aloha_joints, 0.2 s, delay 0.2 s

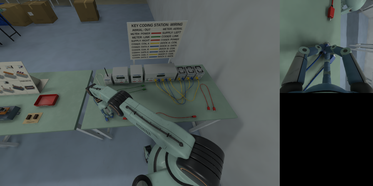R joints -41 84 33 5 101 -108, 355 375 20, -59 -34 -73, -74 58 33, 6, tips 0 -14 146, 4 2 141, -12 10 146. Torso joints 307. Base. Head -11 56. Camera 39 196 767, 54 -11 -83, -19 -98 0
[-0.713, 1.468, 0.569, 0.086, 1.765, -1.880, 0.04, 0.000, -0.014, 0.146, 0.004, 0.002, 0.141, -0.012, 0.010, 0.146, 0.307, 0.000, 0.000, 0.000, -0.196, 0.983]

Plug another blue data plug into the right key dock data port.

[-0.714, 1.434, 0.609, 0.087, 1.758, -1.880, 0.00, 0.000, -0.003, 0.141, 0.006, 0.003, 0.143, -0.001, -0.006, 0.137, 0.307, 0.000, 0.000, 0.000, -0.196, 0.983]
